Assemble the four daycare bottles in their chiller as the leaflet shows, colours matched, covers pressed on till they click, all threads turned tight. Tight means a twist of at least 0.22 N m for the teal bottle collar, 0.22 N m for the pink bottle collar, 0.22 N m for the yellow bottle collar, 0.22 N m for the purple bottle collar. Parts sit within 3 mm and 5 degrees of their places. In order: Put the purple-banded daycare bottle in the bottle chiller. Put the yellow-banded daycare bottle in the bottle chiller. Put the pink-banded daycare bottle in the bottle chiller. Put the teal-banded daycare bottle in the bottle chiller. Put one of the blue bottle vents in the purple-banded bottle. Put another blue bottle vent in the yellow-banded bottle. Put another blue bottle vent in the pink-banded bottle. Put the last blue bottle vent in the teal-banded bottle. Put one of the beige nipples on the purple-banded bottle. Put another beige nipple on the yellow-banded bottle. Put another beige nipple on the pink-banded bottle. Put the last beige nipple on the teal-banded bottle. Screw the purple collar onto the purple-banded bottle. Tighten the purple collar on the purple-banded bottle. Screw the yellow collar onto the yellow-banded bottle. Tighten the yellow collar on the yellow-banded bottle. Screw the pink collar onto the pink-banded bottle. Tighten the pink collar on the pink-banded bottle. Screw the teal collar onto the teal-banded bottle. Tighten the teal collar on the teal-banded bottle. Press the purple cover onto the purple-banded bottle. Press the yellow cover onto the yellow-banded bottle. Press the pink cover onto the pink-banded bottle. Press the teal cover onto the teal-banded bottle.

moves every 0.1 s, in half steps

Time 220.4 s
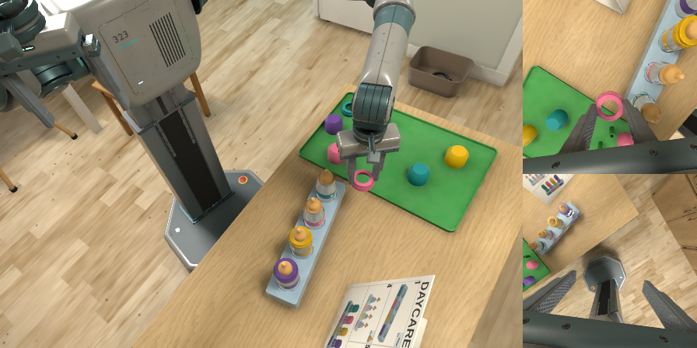C556 R404617369500600500401500484128e333571328 L532712382500600500401500490050e554631463

L436476473500448500500
L435476475500448500500
L434476478498448501500
L435478480498448501500
L433478481500450500500
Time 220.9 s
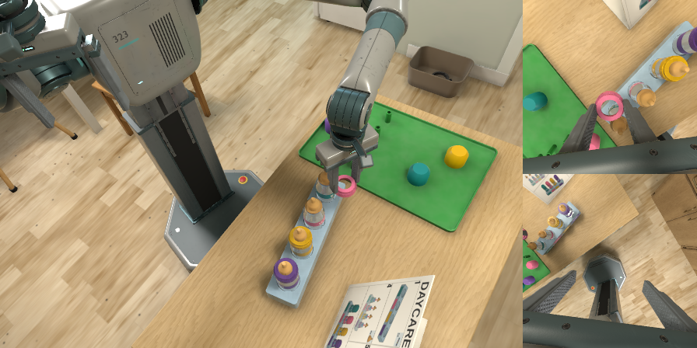C556 R404618369500600500401500484128e333571328 L520708376500600500410500456050e551631455

L432480479500450500500e480488449
Re504502498 L432480477501450502500e478490450
L432482479501452502500
L432486479501466502500
L434496483500480500500
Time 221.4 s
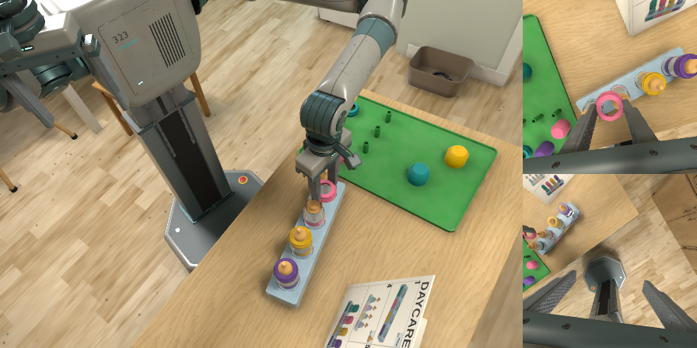C556 R404617369500600500401500484128e333571328 L507704371500600500429500430050e547629446

L452500487
L471500493
hold
L496498502498500501500
hold
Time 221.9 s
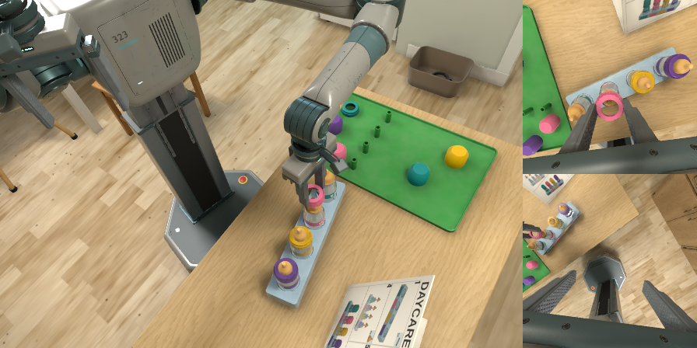C556 R404618368500600500401500484128e333571328 L501705369500600500432500427050e545629442

hold
L499520503
L499542503
L500560504
L499562503
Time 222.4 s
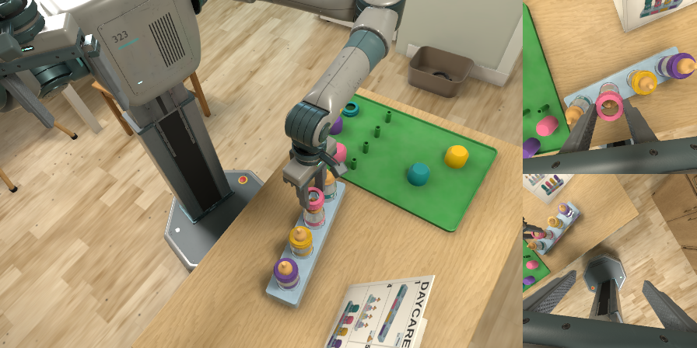C556 R404618369500600500401500484128e333571328 L501709369500600500432500427050e545632442

L499548503
L499532503
L499520503
L499512503
L499512503
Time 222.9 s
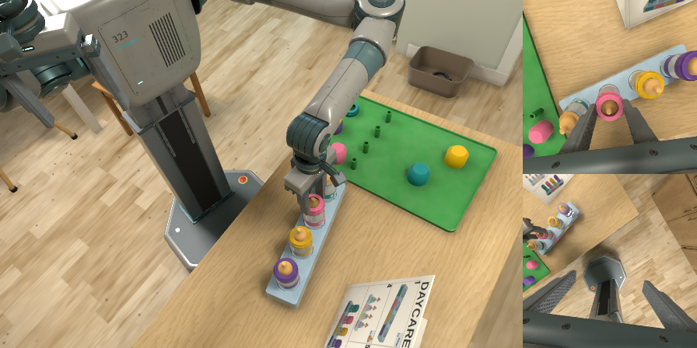C556 R404617369500600500401500484128e333571328 L501716370500600500432500427050e545637442

L499514503
L499518503
L499520503
hold
hold
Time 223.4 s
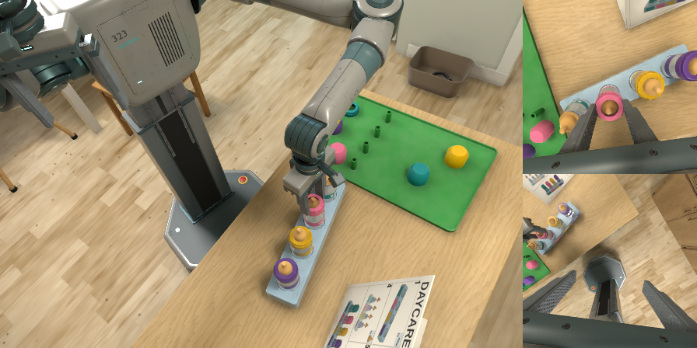C556 R404617369500600500401500484128e333571328 L501716369501600500432501427050e544637441

L500506504
L500494504e505490506
L500490504e505488506
Le502494504
hold
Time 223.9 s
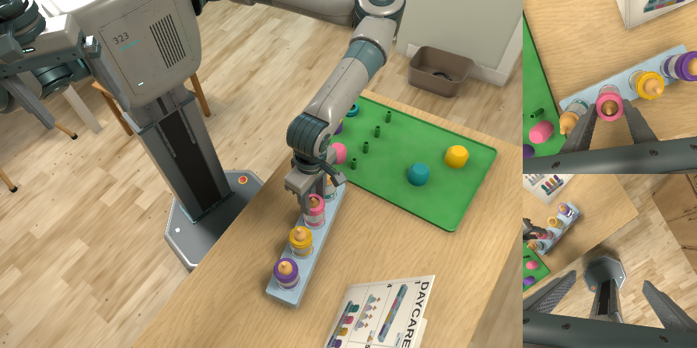C556 R404618368500600500401500484128e333572328 L501716369500600500432500427050e545636442

hold
L498500505
L499504503
L499508503
L499508503
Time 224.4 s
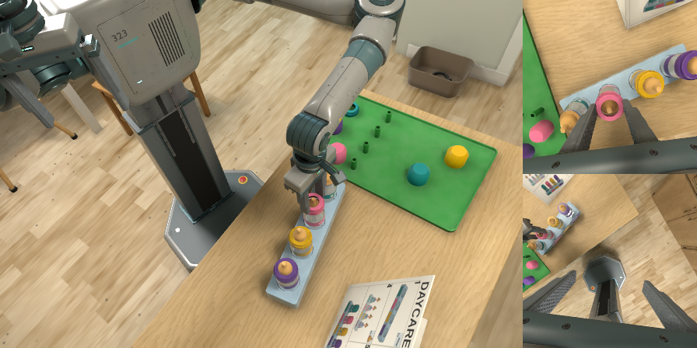C556 R404618369500600500401500484128e333571328 L501716370500600500432500427050e545636442

L499506503
L499506503
L500508500
L500510500
L501512502
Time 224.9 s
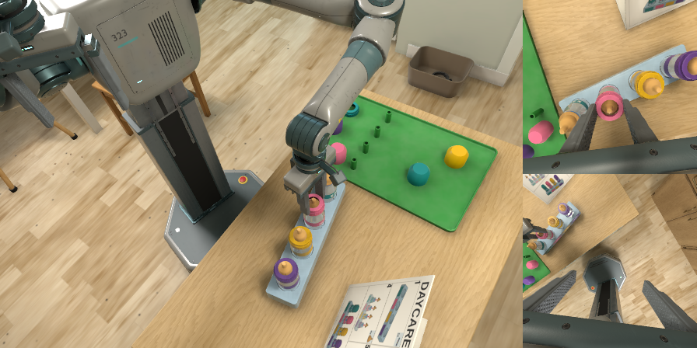C556 R404617369500600500401500484128e333571328 L501716369500600499432500427050e544636442

L499514503
L500516504
L498518505
L498518505
hold
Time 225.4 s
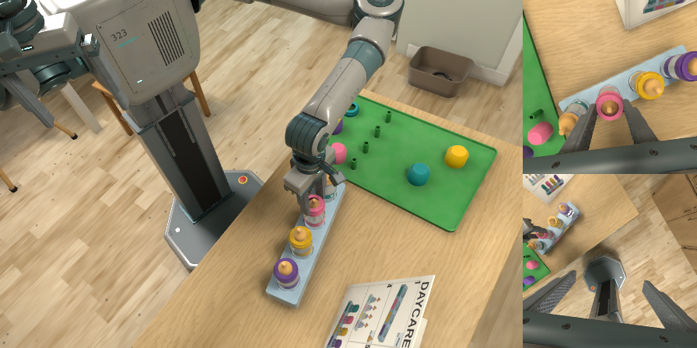C556 R404617369500600500401500484128e333571328 L501717369501600498432500427050e544637442

L500518504
hold
hold
L500502504
L500490504
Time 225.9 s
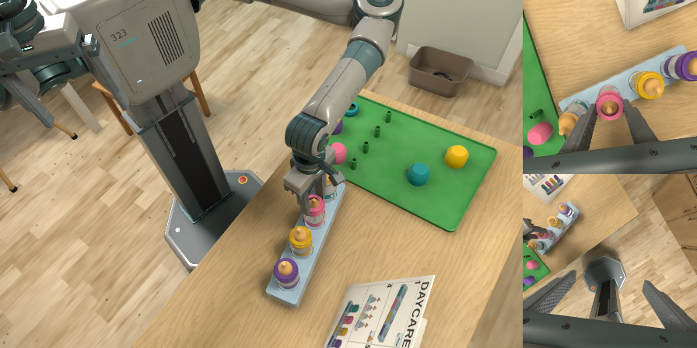C556 R404618369500600500401500484128e333571328 L501717369501600499432500427050e544637442

L500488504
L499488503
L499490503
hold
L499498503
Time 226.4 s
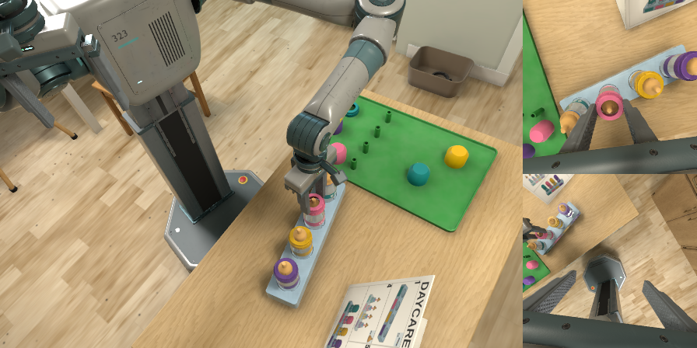C556 R404617369500600500401500484128e333571328 L501715370500600500432500427050e545636442

L501504502
L501508502
L501510502
L499506503
L497504504
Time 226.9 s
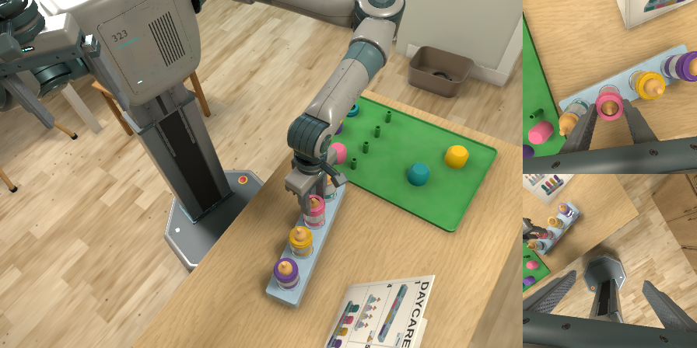C556 R404618368500600500401500484128e333571328 L501717369500600500432500427050e545637442

L497502504
L497504504
L499506503
L499506503
L501510502
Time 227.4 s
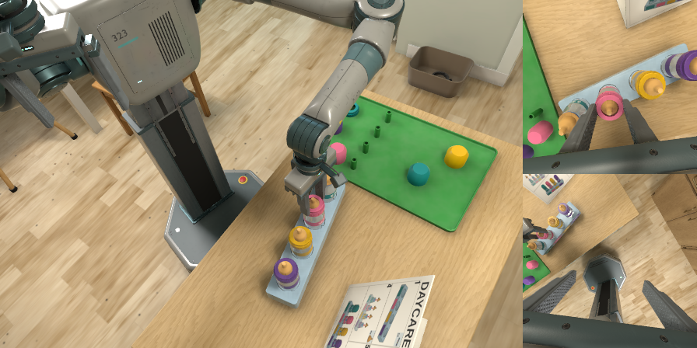C556 R404617369500600500401500484128e333571328 L500717370500600500431500427050e544637442

L501512502
L499512503
hold
hold
hold
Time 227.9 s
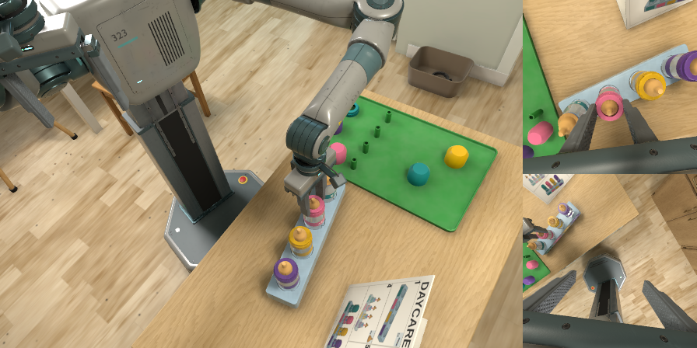C556 R404618369500600500401500484128e333571328 L501718369501600500431500427050e544637441

hold
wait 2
L500502504
L500496504
hold
L499496507
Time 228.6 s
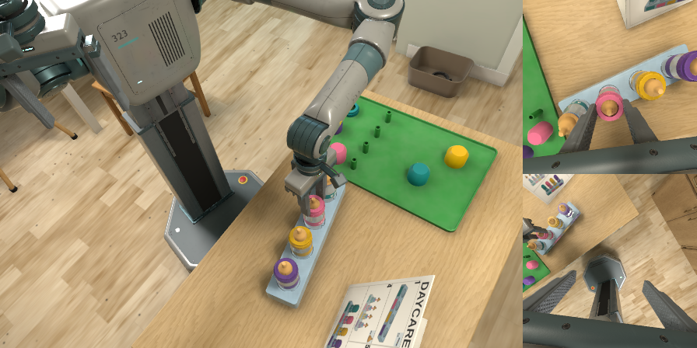C556 R404618368500600500401500484128e333571328 L501718369500600500432500427050e544638442

hold
L498500505
L499506503
L499510503
L499510503
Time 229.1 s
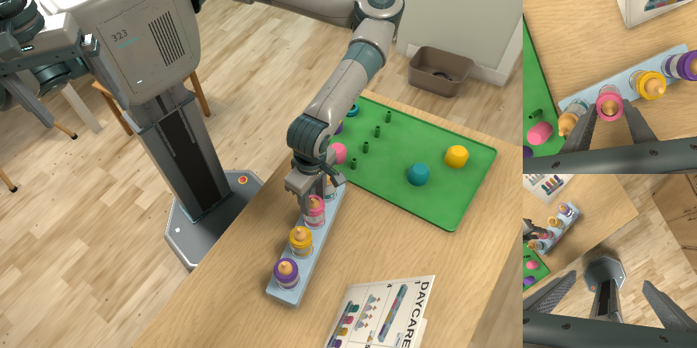C556 R404617369500600500401500484128e333571328 L501718370500600499432499427050e545638442

hold
L500510504
hold
hold
hold
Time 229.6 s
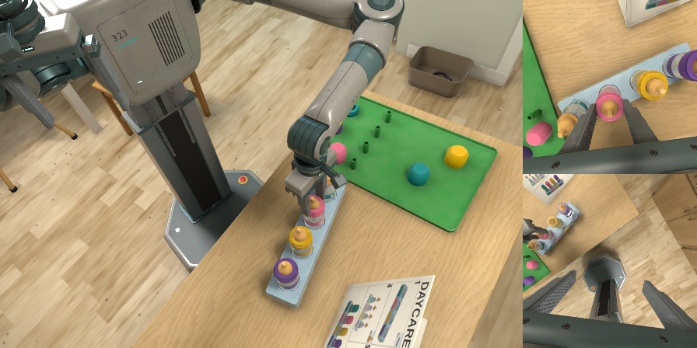C556 R404618368500600500401500484128e333571328 L501719370500600500432500427050e544638442

hold
hold
L499502503
L498504501500508500500e499494494
L500506500500546500500
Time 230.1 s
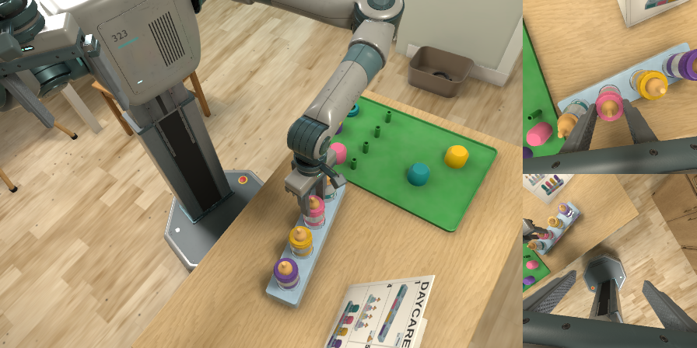C556 R404618369500600500401500484128e333571328 L501719370500600500430500428050e544638442

L498506501500592500500
L498506501500628500500
L498506501500648500500e496492493
L499506503500654500500
L499506503500656500500
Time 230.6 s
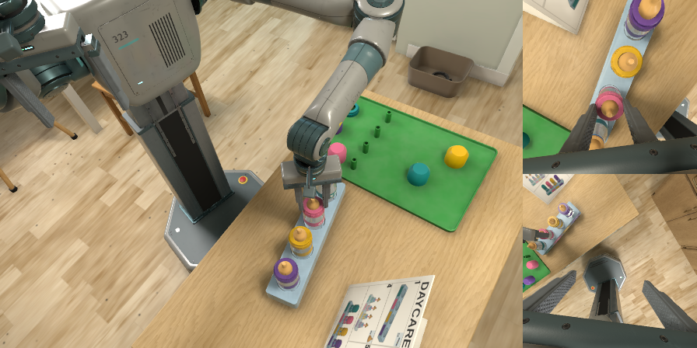C556 R404617369500600500401500484128e333571328 L501719370500600500400500506050e544636441

L499506503500656500500e497490495
L499506503500656500500
L499506503500656500500
L499506503500656500500e501488497
L499506503498656501500
